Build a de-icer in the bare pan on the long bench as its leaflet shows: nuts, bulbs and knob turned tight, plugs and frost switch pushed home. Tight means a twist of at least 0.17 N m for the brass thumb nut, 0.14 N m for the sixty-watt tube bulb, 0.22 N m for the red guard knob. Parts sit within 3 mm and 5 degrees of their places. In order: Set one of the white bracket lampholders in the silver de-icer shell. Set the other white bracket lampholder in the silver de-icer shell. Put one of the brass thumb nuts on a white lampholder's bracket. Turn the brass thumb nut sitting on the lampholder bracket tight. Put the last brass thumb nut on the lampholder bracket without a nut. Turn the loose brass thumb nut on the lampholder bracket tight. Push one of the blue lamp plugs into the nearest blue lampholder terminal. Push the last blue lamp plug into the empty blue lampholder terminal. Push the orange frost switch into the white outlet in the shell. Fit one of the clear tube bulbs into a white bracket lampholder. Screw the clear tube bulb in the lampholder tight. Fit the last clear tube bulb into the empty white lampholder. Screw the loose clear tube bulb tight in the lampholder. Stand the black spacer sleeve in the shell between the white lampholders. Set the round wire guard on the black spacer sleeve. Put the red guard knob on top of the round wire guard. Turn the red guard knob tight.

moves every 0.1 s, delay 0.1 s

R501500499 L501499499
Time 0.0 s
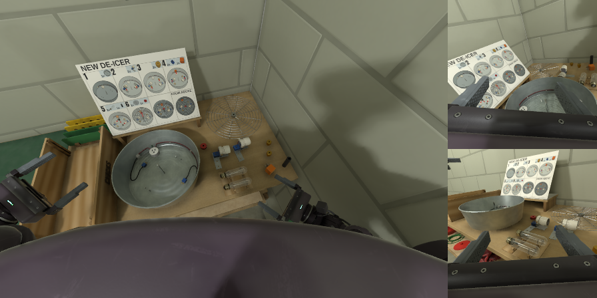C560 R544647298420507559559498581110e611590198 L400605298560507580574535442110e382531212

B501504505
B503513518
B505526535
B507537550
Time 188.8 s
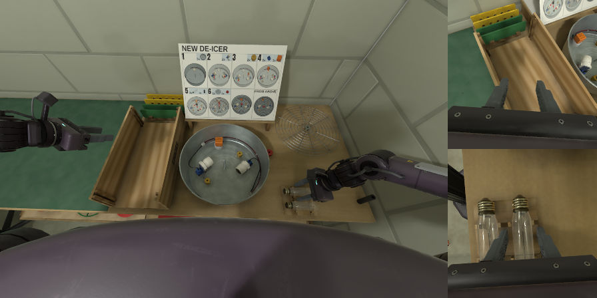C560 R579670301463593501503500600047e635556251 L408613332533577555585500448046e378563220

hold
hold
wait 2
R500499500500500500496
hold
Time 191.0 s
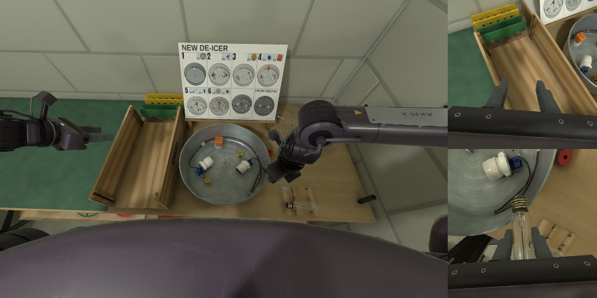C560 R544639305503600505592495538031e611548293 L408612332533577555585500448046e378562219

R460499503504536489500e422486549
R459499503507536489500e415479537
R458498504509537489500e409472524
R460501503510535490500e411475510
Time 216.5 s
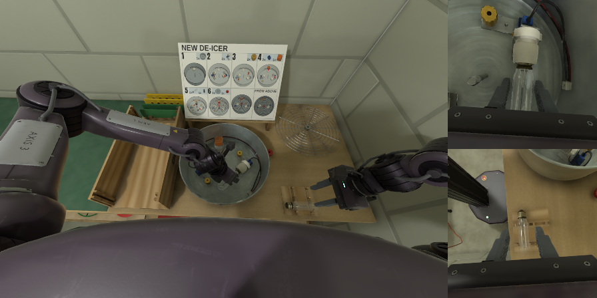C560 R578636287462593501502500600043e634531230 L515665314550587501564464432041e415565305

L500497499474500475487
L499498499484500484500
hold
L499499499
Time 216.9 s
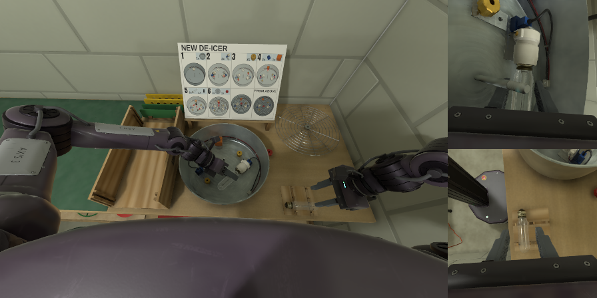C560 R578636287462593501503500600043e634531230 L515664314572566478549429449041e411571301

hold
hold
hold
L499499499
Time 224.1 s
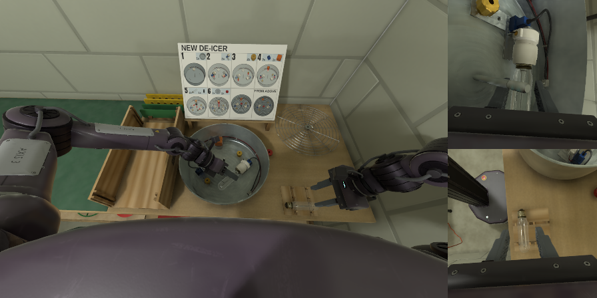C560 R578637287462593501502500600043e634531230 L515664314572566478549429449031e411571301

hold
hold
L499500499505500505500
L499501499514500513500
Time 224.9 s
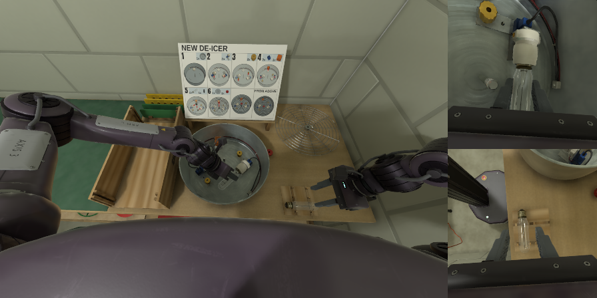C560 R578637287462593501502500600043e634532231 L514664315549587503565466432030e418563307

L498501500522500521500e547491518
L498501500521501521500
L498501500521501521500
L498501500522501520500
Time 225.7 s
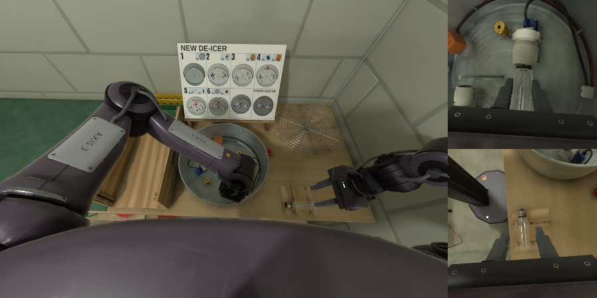C560 R577637288462593501502500600043e633532231 L513664316503586552564538433030e455566313

hold
hold
L500500499500500500511
hold
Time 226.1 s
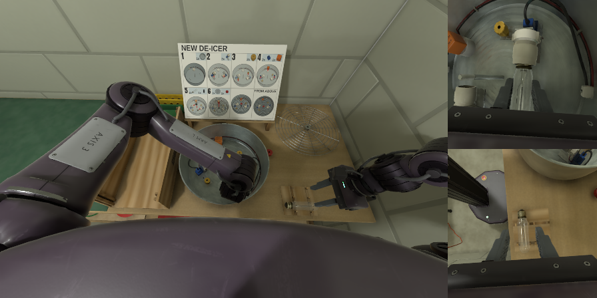C560 R578637288462593501502500600043e633532231 L513664316503586551564538433030e456566313

hold
hold
L499500498498500498500
L498501497488500489500
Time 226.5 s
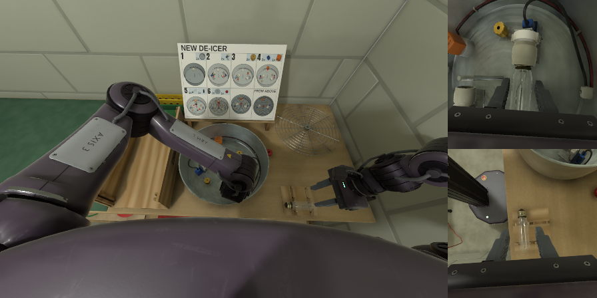C560 R577637287462593501502500600043e633532231 L513665316503586551564537433041e454566313

L498501497477500479500
L499498498473500474500
L501497498472501472500
L503497498472501472500
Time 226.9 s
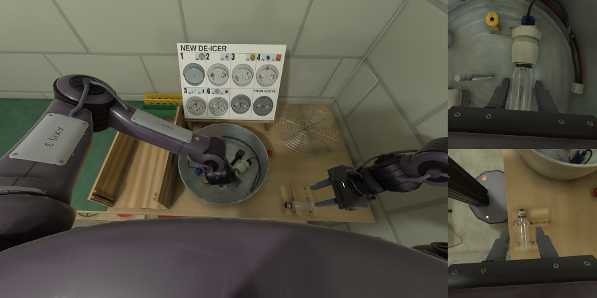C560 R577637287462593501502500600043e634532231 L513665315531593521569493428041e424562310

L503497498473500472500
L502497498473500473500
L500497498474501475487
L499498499484501484500
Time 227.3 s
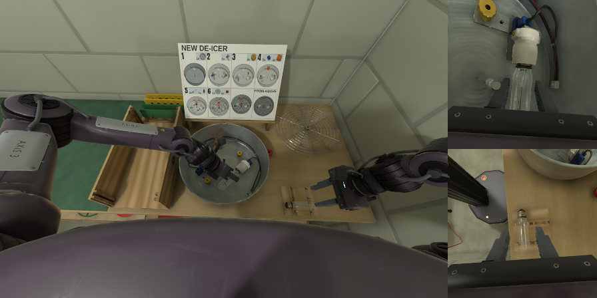C560 R578637287462593501502500600043e634531231 L515664315566574485555439442041e411569302

L499499499495500494500
L499499499
hold
hold
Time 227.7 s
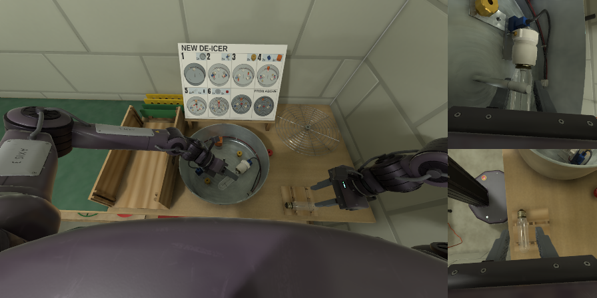C560 R578637287462593501502500600043e634531230 L515664314572566478548429448031e410571301

L499499499501500501500
L499500499509500509497
L499501499518500517500
L499501500522500520500e516481514
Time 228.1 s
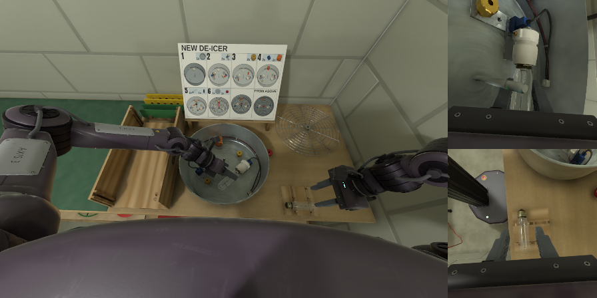C560 R578637287462593501502500600043e634531230 L515664314565574485555440442031e412567303

L499500500522500520500
L499501500521500520500
L499501500521501521500
L498501500522501521500
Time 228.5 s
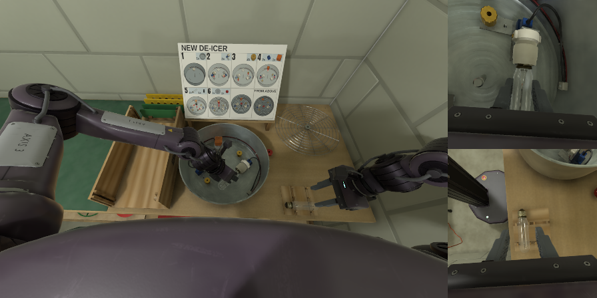C560 R578637287462593501502500600043e634532231 L514665315538591514568482429031e425561310

L498501500522501520500
L498500500522501520500
L498500500520500519500
L500499500513500511500
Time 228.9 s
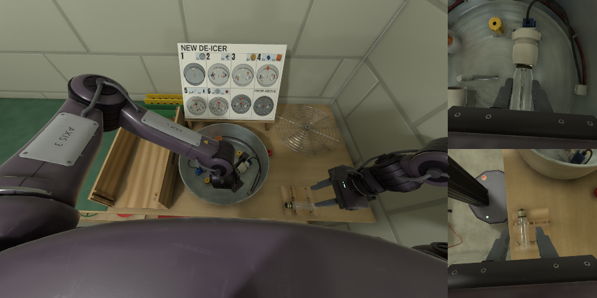C560 R578637287462593501502500600043e633532231 L513665316509589545566528430031e451565313

L500499499
hold
hold
L500499499500501500500
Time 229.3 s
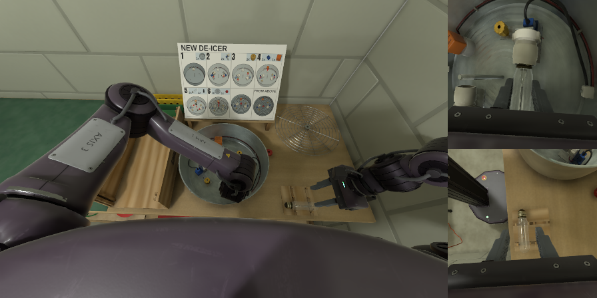C560 R577636287462593501502500600043e633532230 L513664316503586551564537433030e455566313

hold
L500499499500500500511
hold
hold
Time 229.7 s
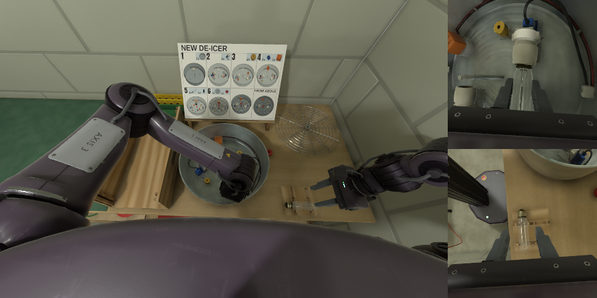C560 R578637287462593501502500600043e633532231 L513664316503586551564538433030e455566313

hold
hold
hold
L498501498494500494500
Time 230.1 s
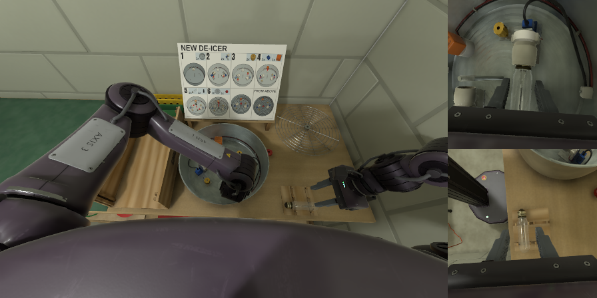C560 R577637287462593501502500600043e633532231 L513664316503586551564538433041e455566313

L498502497482500484500e444483504
L499500497474500476500
L501498498472500473500
L502497497472500472500
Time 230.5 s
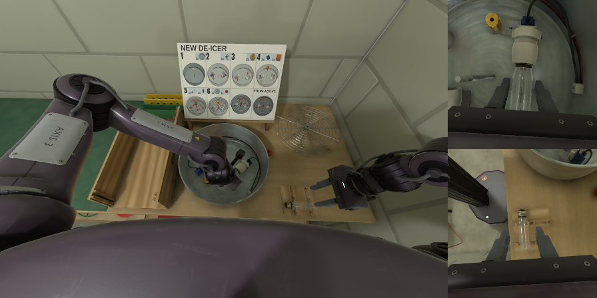C560 R577636287462593501502500600043e634532230 L513665315530593520569493428041e428561311

L503497497473501472500
L503497498473501472500
L501497498472500473500
L499497499478500479487
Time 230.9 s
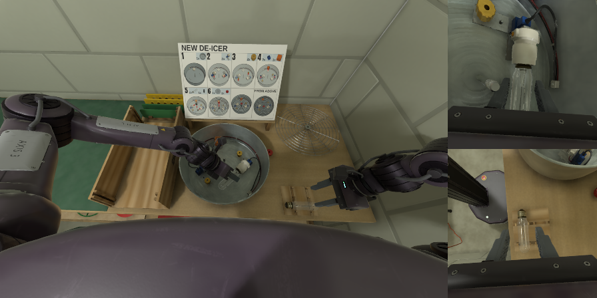C560 R578637287462593501502500600043e633531231 L515664314566574484555439443041e412568303

L498498499490500489500
hold
hold
hold
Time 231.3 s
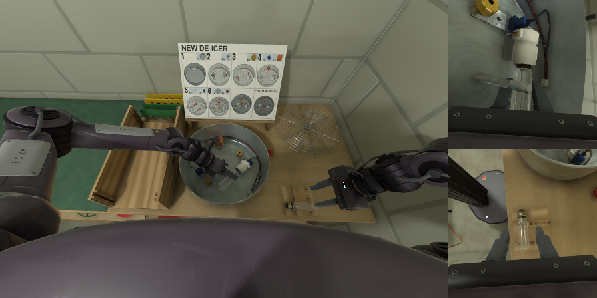C560 R578637287462593501502500600043e634531230 L515664314572566478548429448031e410571301

hold
L499500499505500505497
L499500499514500513497
L499501500520500519497e514481513
L499501500522500520500
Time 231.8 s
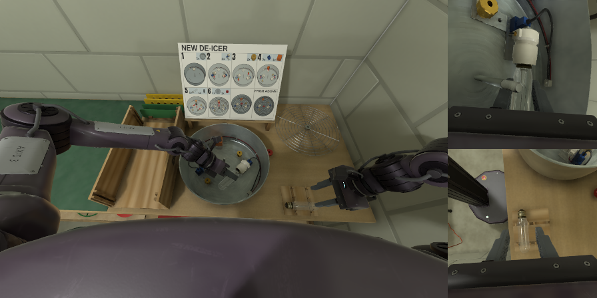C560 R578636287462593501502500600043e634531230 L515664315562577489557445440031e413565304

L499501500522501520500
L499501500521501521500
L499501500521501521500
L498501500522501520500
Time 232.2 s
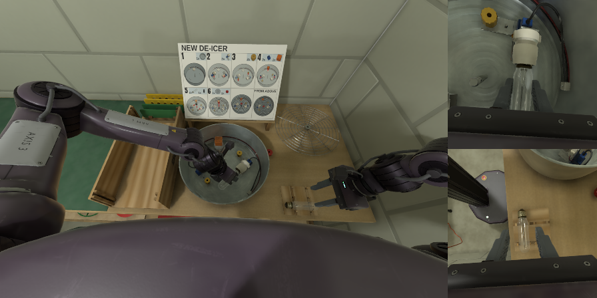C560 R578637287462593501502500600043e634532231 L514665315534592517569488428031e428561311

L498501500522501520500
L498500500522500520500
L499499500517501515500
L500499500508501507500
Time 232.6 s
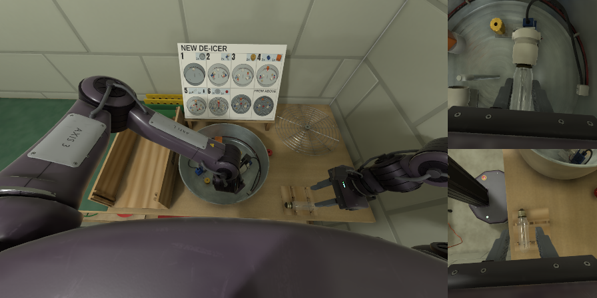C560 R577637287462593501502500600043e633532231 L513664316506588548565533432031e453566313

hold
hold
hold
hold
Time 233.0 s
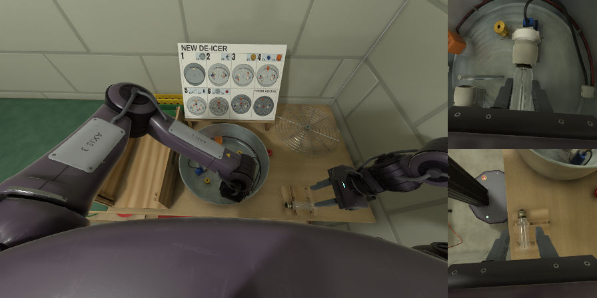C560 R577637288462593501502500600043e634532231 L513664316503586551564537433030e455566313

L500499499500500500511
hold
hold
hold
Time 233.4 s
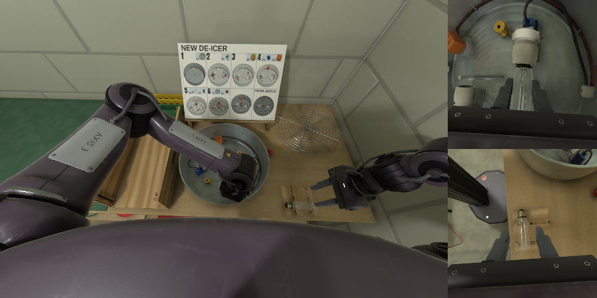C560 R578637288462593501502500600043e633532231 L513664316503586551564538433030e455566313

hold
hold
L498500499499500498500
L498502498488500489500e462487504
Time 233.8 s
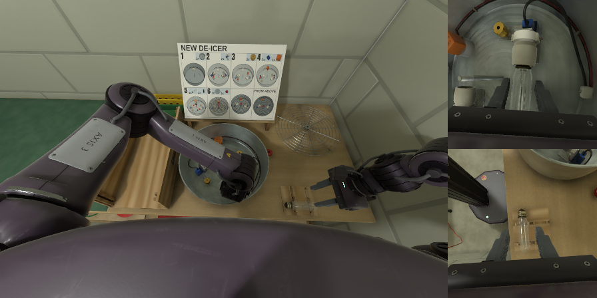C560 R577637287462593501502500600043e633532231 L513664316503586550564537433041e454566313

L499502496477500479500
L500499497473500474500
L501497498473501472500
L503496498473501472500
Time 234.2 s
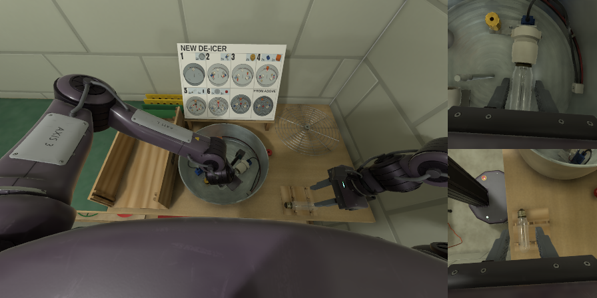C560 R577637287462593501502500600043e633532230 L513665315531593520569493428041e424562310

L503497498472500472500
L502497498472500473500
L501497498474500475486
L499498499484500484500
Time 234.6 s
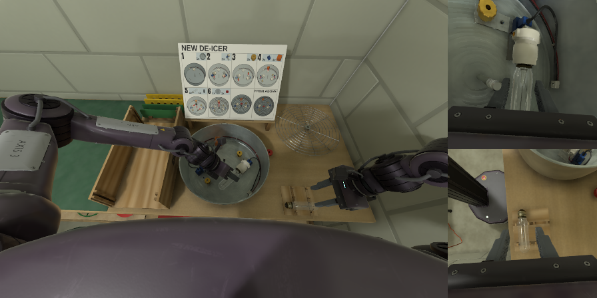C560 R578637287462593501503500600043e634531231 L515664315566574485555439443041e411569302

L498499499
hold
hold
hold
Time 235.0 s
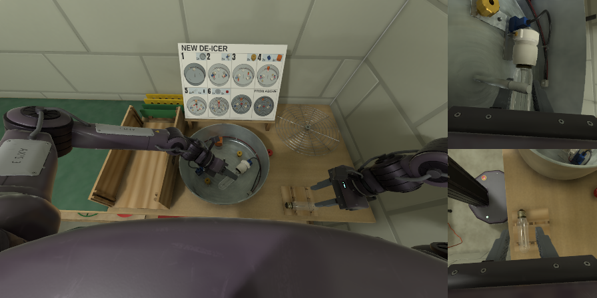C560 R578637287462593501502500600043e634531230 L515664314572566478549430449031e411571301

L499500498502500501495
L499500499509500508500
L499501499518500516500
L499501499522500520500e516481514
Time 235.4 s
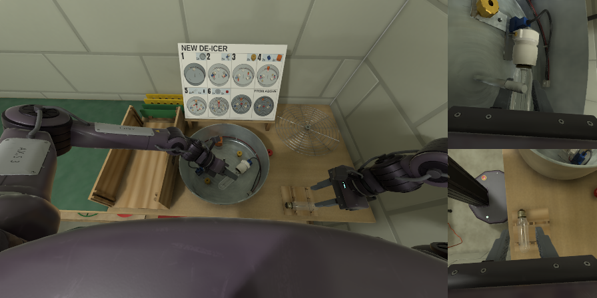C560 R578637287462593501502500600043e634531230 L515664315566574486555440442031e412567303

L499501499521501520500
L499501499521501520500
L498501499521501521500
L498501499521501521500
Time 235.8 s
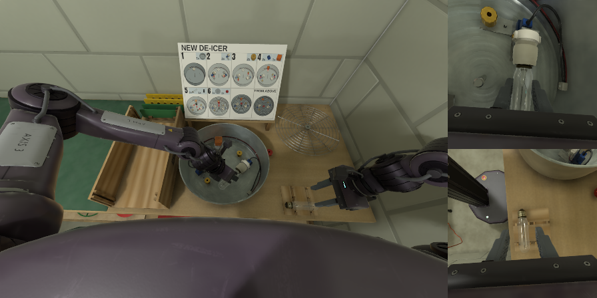C560 R578636287462593501502500600043e634531230 L514664315538591514568483429031e425561310

L498501500521501521500
L497501500521501521500
L498501500520501519500
L499500499513501511500
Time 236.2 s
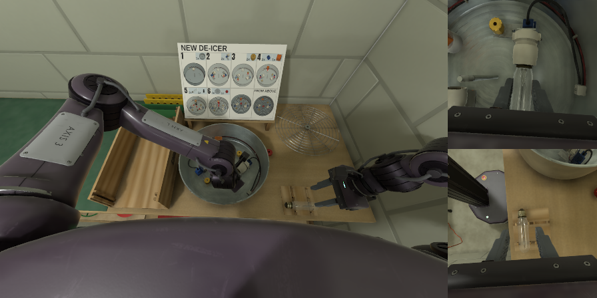C560 R577637287462593501502500600043e633532231 L513664316509589545566528431031e452565313

hold
L500500499500501500500
hold
L500500499500500500510
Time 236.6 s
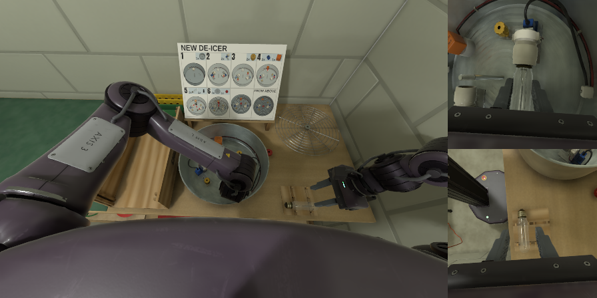C560 R577636287462593501502500600043e633532231 L513664316503586551564537433031e455566313

hold
hold
hold
hold
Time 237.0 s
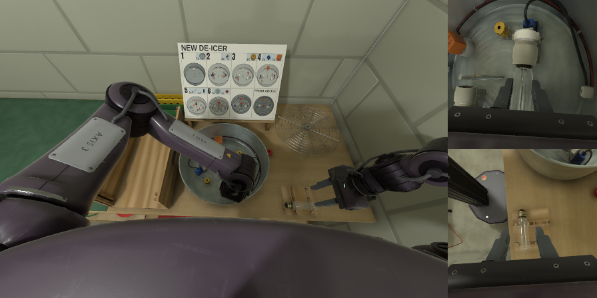C560 R578636288462593501502500600043e633532231 L513664316503586551564538433032e456566313

L499500499
L498500498498500498500
L498501497488500489500
L499501497477500479500
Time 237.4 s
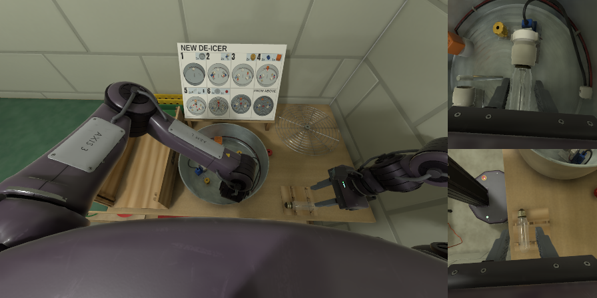C560 R577637287462593501502500600043e633532231 L513665315506588547565533431041e447564314

L500499498473500474500
L501497498473501473500
L502496498473501472500
L503496498473501472500
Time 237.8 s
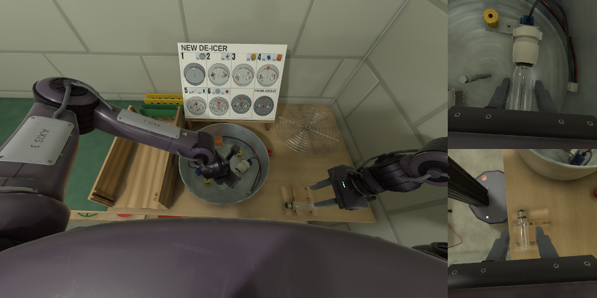C560 R578636287462593501502500600043e634531230 L514665315540591511568479429041e419563307

L503497498472500473500e474516483
L501497499474500475487
L499498499484500484500
L498499499495500494500
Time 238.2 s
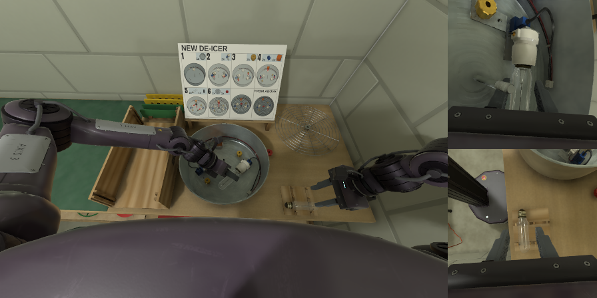C560 R578637287462593501502500600043e634532231 L515664314570568480551432447041e411570302

hold
hold
hold
L499499499501500501500
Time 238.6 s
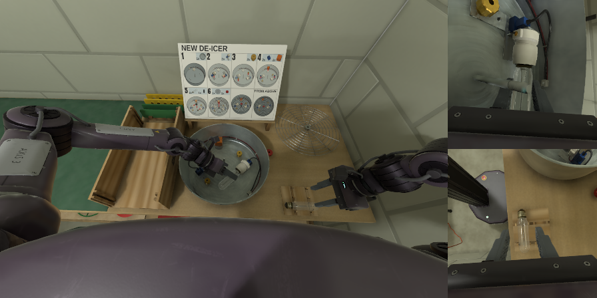C560 R578637287462593501502500600043e634531230 L515664314572566479549430448031e411570301

L499500499509500508495
L499501499518500517500
L499501499521500520500
L499501500521501520500
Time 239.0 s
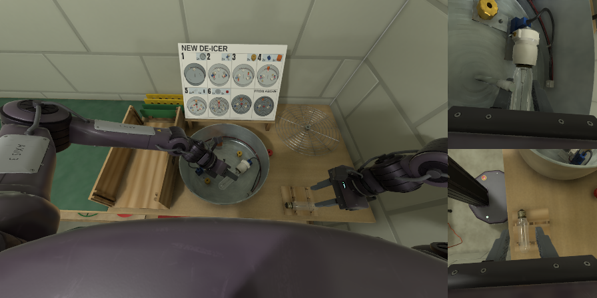C560 R578637287462593501502500600043e634532231 L515664315559580492560450438031e414565305

L499501499521501521500
L498501499522501521500
L498501499522501521500e550494517
L498500500522501521500
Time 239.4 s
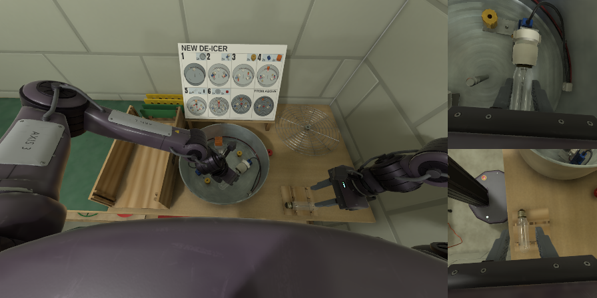C560 R578637287462593501502500600043e634532230 L514665315531593521569493428031e431561312

L497500500522500521500
L498499500521500519500
L499497499514501512500
hold
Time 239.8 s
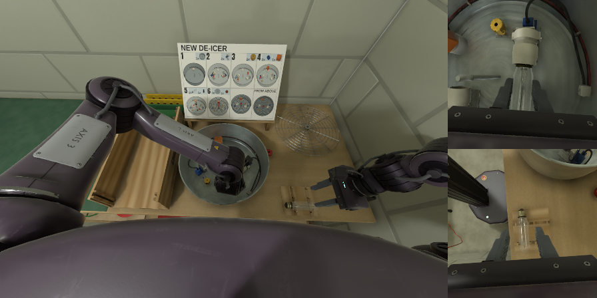C560 R577637287462593501502500600043e633532230 L513665316505587549565535432031e454566313

hold
L499498499501500500500
hold
L499498499501500500512
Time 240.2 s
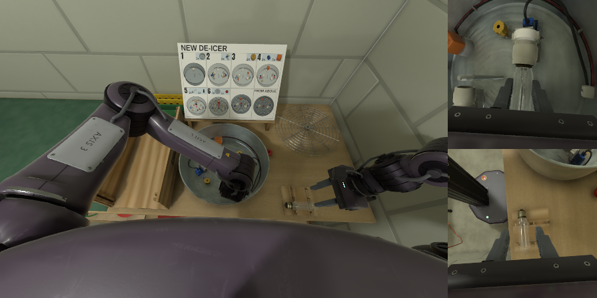C560 R577636287462593501502500600043e633531230 L513665316503586550564537432031e455566313

hold
hold
hold
hold
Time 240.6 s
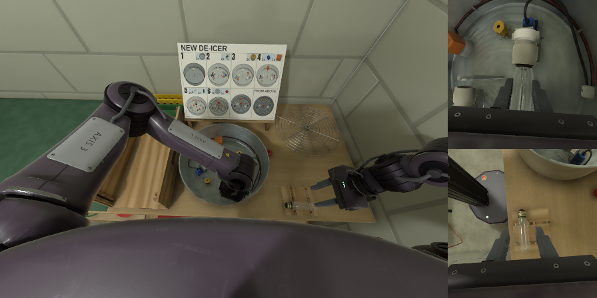C560 R577637287462593501502500600043e633531230 L513664316503586550564537432039e455566313

hold
hold
L499500499
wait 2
R499515499 L499488492
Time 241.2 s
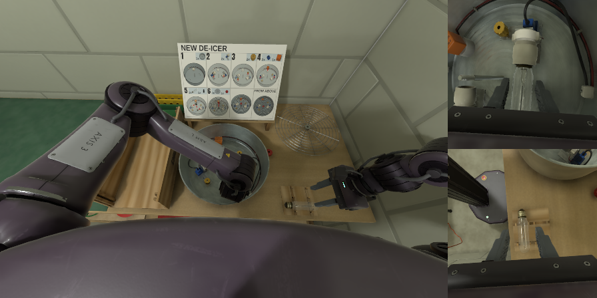C560 R577637287462593501502500600043e633532231 L513664316503586551564537433043e455566313

R499530498500500500503 L498475486e509485501
R499532498 L499464489e516463503
R499528499 L500456494e519446503
R499524498 L497452497500500499500e512437498
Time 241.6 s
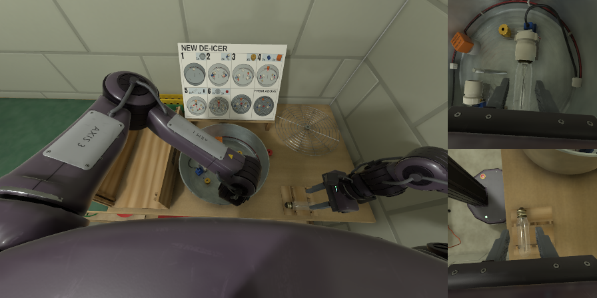C560 R577649287462592501502500600043e635542235 L513652312504586551564537432043e461551314

R499518498 L493452499500499499500e504435493
R498511499 L484458501500499498500e492441490
R498506499 L475467503500498497500e475455492
R499502499 L465476506500498495500e457473494
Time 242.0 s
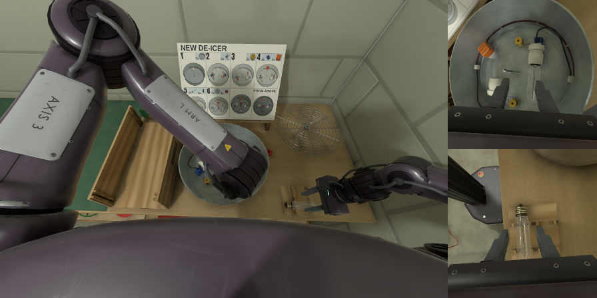C560 R577656287462592501502500600046e635546237 L508633312506586551565536433043e456526311

L458482508501498494500e437490497
L452487509501498494500e424498491
L452492509500497494500
L467494505500498496500
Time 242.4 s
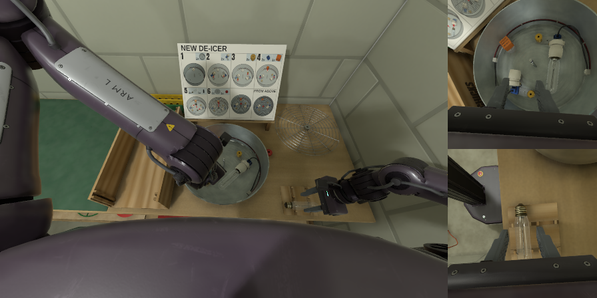C560 R577656287462593501503500600046e636546237 L490626316511585552571530436043e424523305

L483496501500499498500
L492498501
L492499501500499499500
L491498501
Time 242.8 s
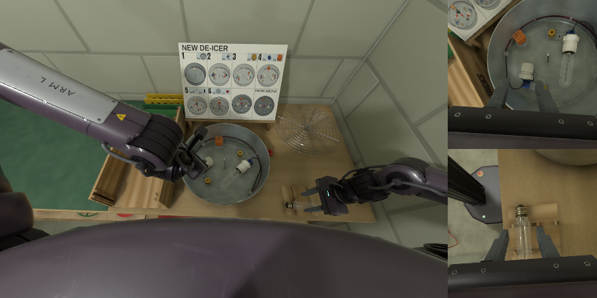C560 R578656287462593501503500600046e636546237 L482625318513584552573528437043e413524301

L490498501500500499500e479510491
L490498500500500498500e472521489
L490498500e470530488
L496498499500501497500e468547487
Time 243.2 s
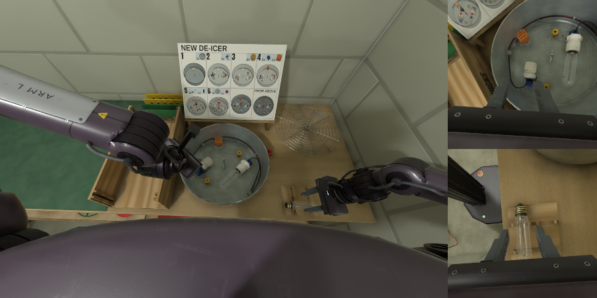C560 R578656287462593501503500600046e636546237 L478624318515584552574526437043e402532296

L497498499500500497500e468561481
L487498502501499499500e470562473
L488498502e479556474
R499499499 L491498501500499499500e487550476
